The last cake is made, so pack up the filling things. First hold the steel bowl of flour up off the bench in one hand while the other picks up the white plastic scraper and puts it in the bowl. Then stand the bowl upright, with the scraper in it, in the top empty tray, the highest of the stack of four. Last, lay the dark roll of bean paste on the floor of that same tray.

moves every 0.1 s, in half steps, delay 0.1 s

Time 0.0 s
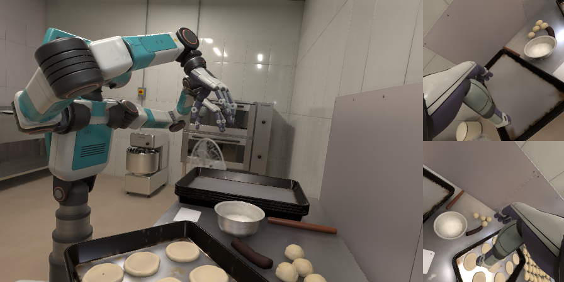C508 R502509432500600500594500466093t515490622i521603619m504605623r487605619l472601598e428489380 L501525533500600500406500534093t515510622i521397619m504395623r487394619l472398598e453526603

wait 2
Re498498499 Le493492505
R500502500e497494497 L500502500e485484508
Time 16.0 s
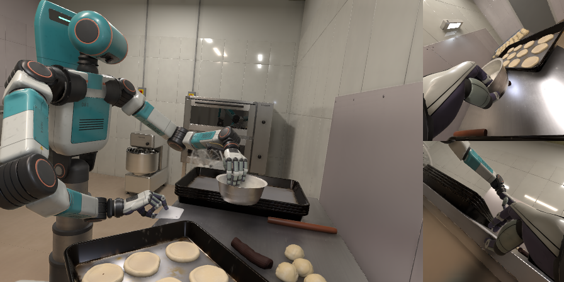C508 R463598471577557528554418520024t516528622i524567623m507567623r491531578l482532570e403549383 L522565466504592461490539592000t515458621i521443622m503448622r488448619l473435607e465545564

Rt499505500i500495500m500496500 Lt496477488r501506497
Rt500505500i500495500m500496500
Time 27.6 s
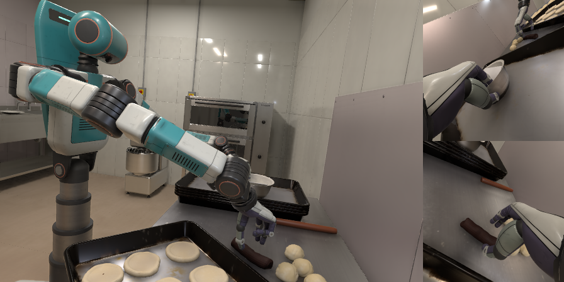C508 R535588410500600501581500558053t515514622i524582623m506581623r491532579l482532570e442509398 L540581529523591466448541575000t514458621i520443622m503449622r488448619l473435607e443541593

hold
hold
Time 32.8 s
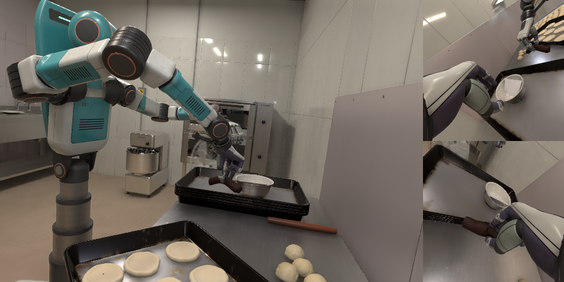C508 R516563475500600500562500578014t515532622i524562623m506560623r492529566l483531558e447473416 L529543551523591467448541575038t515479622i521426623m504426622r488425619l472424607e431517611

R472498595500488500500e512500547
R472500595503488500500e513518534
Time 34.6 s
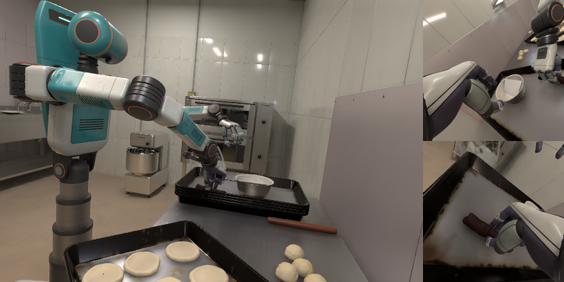C508 R508587507500600501550499587014t515533622i524562623m506560623r492529566l483531558e453500429 L529543551523591466448541575038t515479622i521426623m504426622r488425619l472424607e431517611

hold
hold
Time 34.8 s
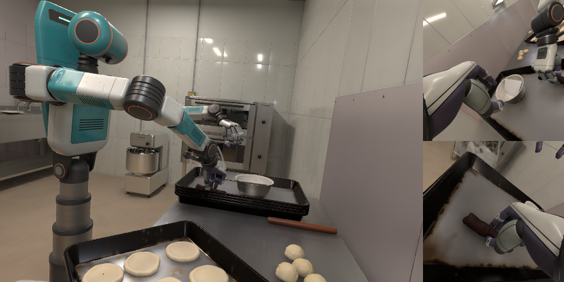C508 R508587507500600501550499587014t515533622i524562623m506560623r492529566l483531558e453500429 L529543551523591466448541575038t515479622i521426623m504426622r488425619l472424607e431517611

Rt501505499i499498500m500498499r499501499l500500502
Rt500497500i500506501m500506500r499500503l500501504
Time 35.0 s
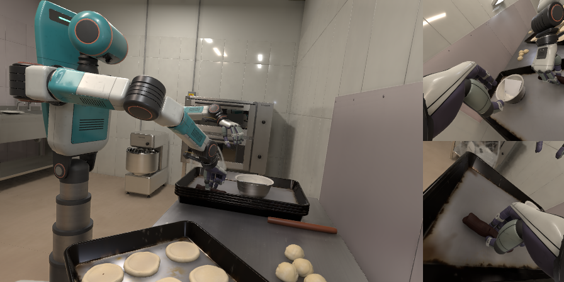C508 R508588507500600501550499587014t515533622i524563623m506560623r492529566l483531558e453500429 L529543551523591466448541575038t515479622i521426623m504426622r488425619l472424607e431517611

Rt500487501i500513501m500516500r499502509l499501510
R498500499t500485500i500515500m500516499r500502507l500501507
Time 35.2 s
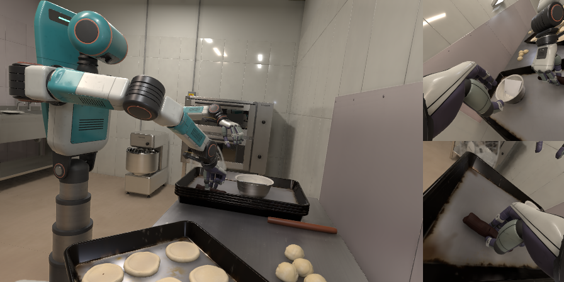C508 R507587507500600501550499586024t515528622i524569624m507567623r491529570l483531562e453500429 L529543551523591466448541575038t515479622i521426623m504426622r488425619l472424607e431517610

R500500500t500487500i500512500m500513500r500502505
Rt500494500m500506500r500501503l500501502
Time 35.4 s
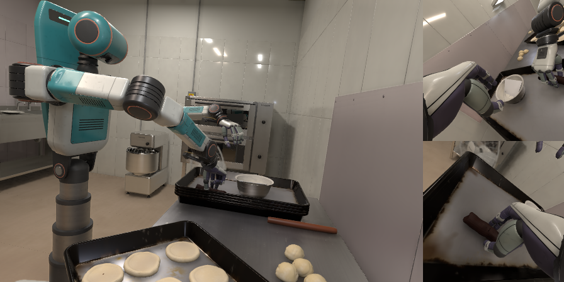C508 R507588507500600501550499587044t515519622i524578624m507577623r492531575l482531566e453500429 L529543551523591466448541575038t515479622i521426623m504426622r488425619l472424607e431517611

R499498502i500503499m500502500l500501502
Ri500501499r500500502l500501502
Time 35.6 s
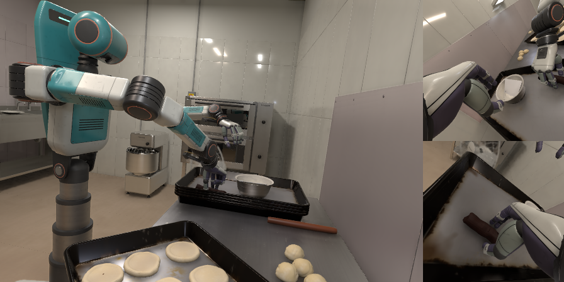C508 R507587507500600501550499587048t515517622i524580624m507579623r491531576l482532567e453500429 L529543551523591466448541575038t515479622i521426623m504426622r488425619l472424607e431517611

Ri500498499l500500504
Rr500500501 L498498499
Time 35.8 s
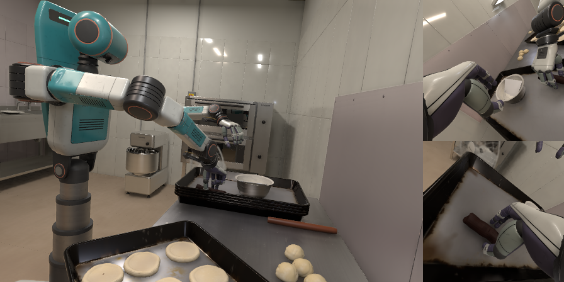C508 R507587507500600501550499587048t515517622i524580623m507579623r491531577l482532568e453500429 L529543551523591466448541575038t515479622i521426623m504426622r488425619l472424607e431517611

R498494499l500500502
R498484499
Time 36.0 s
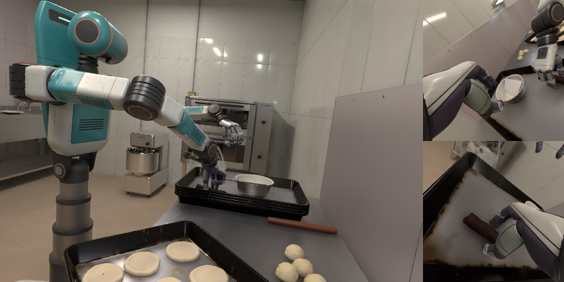C508 R507587507500600501550499587047t515517622i524579623m507579623r491531578l482532570e453499429 L529543551523591466448541575038t515479622i521426623m504426622r488425619l472424607e431517611

R500464500e500466500
R500438500e500444500
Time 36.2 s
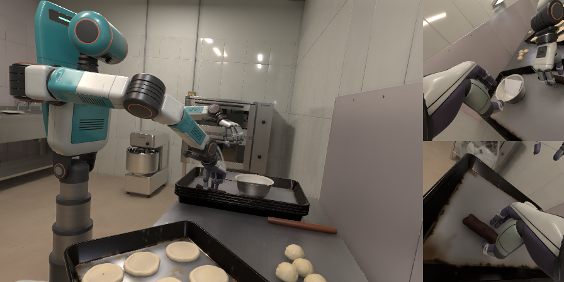C508 R507584507500600501550499587047t515517622i524578623m507579623r491531578l482532570e453496428 L529543551523591466448541575038t515479622i521426623m504426622r488425619l472424607e431517611

R497420497e495428493
R494410492
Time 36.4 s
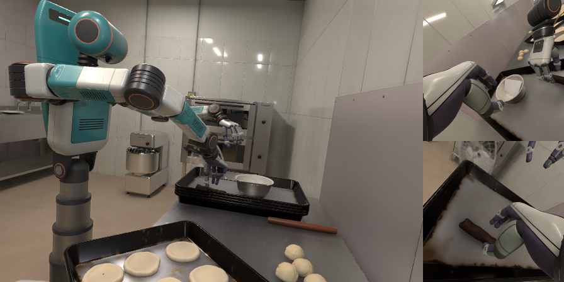C508 R507575507500600500550499587047t515517622i524578623m507579623r491531578l482532570e453488428 L529543551523591466448541575038t515479622i521426623m504426622r488425619l472424607e431517611

R490408484
R482414472
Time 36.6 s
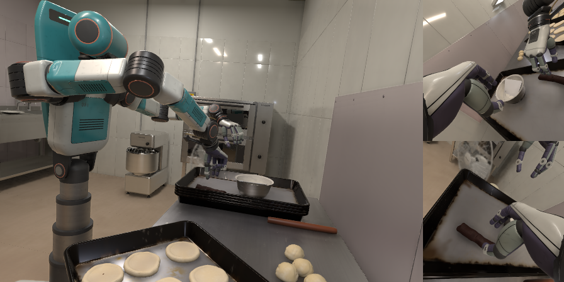C508 R506565505501600501550499586047t515517622i524578623m507579623r491531578l482532570e452481425 L529543551523591466448541575038t515479622i521426623m504426622r488425619l472424607e431517611

R478432463e478440463
R478454463
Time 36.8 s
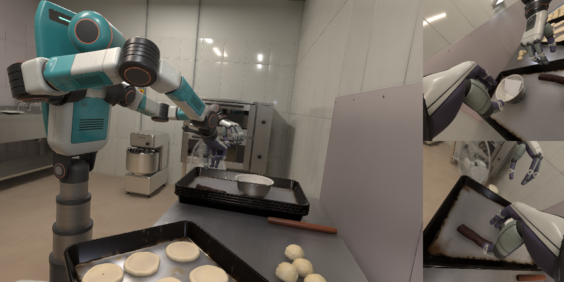C508 R504557501501600501550499586047t515517622i524578623m507579623r491531578l482532570e449474421 L529543551523591466448541575038t515479622i521426623m504426622r488425619l472424607e431517611

R480476470
R487486478499500502500
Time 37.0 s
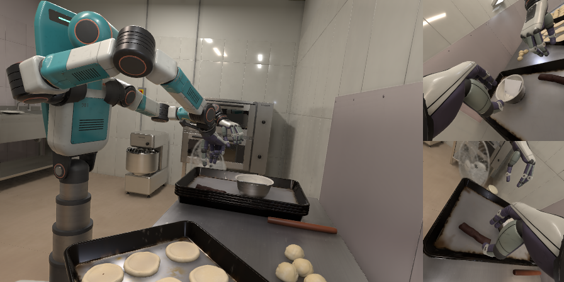C508 R502555498501600501550499586047t515517622i524578623m507579623r491531578l482532570e447470418 L529543551523591466448541575038t515479622i521426623m504426622r488425619l472424607e431517611

R492492488
R495496496 L497498500
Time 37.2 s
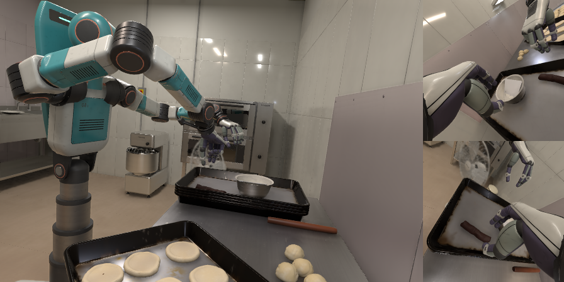C508 R501554496500600500550500587047t515517622i524578623m507579623r491531578l482532570e446469417 L529543551523591467448541575038t515479622i521426623m504426622r488425619l472424607e431517611

hold
hold
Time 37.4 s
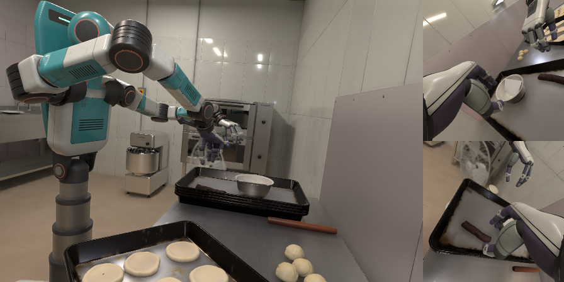C508 R501554496500600500550500587047t515517622i524578623m507579623r491531578l482532570e446469417 L529543551523591466448541575038t515479622i521426623m504426622r488425619l472424607e431517611

R500500497
hold
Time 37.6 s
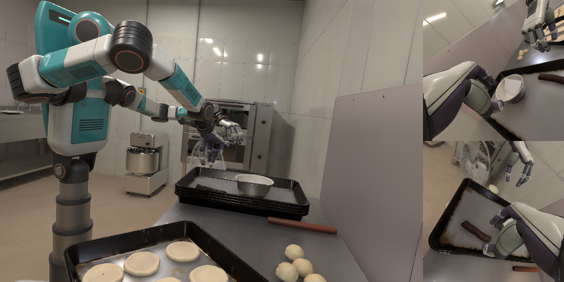C508 R501554496500600500550500587047t515517622i524578623m507579623r491531578l482532570e446469416 L529543551523591466448541575038t515479622i521426623m504426622r488425619l472424607e431517611

hold
hold
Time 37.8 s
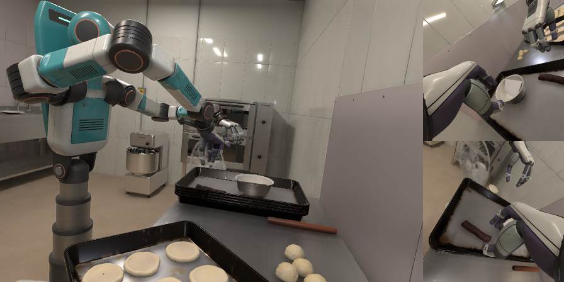C508 R501554496500600500550500586047t515517622i524578623m507579623r491531578l482532570e446469416 L529543551523591466448541575038t515479622i521426623m504426622r488425619l472424607e432517611

hold
L497500503
hold
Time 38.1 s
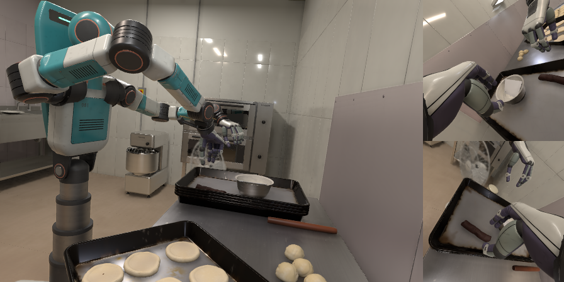C508 R501554496500600500550500586047t515517622i524578623m507579623r491531578l482532570e446469416 L529543551523591466448541575038t515479622i521426623m504426622r488425619l472424607e431517611

hold
hold
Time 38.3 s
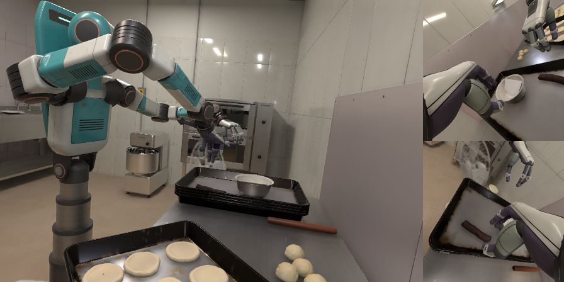C508 R501554496500600500550500587047t515517622i524578623m507579623r491531578l482532570e446469416 L529543551523591466448541575038t515479622i521426623m504426622r488425619l472424607e431517611

hold
hold
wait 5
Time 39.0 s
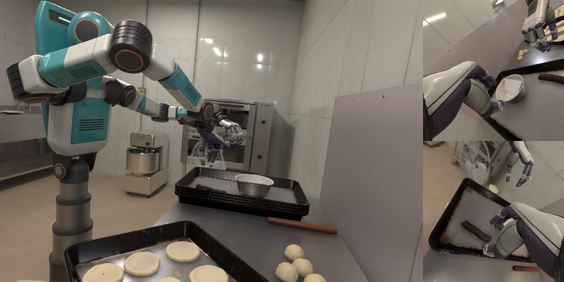C508 R501554496500600500550500587047t515517622i524578623m507579623r491531578l482532570e446469416 L529543551523591466448541575038t515479622i521426623m504426622r488425619l472424607e431517611

hold
R499498502
hold
hold
hold
hold
hold
hold
hold
L498498499
done
